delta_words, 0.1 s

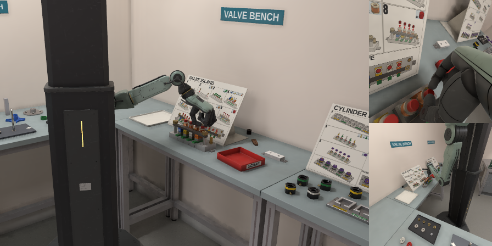R 105 572 1693, 2 100 2, 95 -1 -31, 4, tips 22 38 128, 25 69 130, 8 54 76, -13 51 67. Base. Camera 666, 1 31 95, 100 -3 0

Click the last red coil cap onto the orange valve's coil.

R left 1 down 10 tipaway 0 close 4t501507498i501495498m500499501r500499500 B500500500
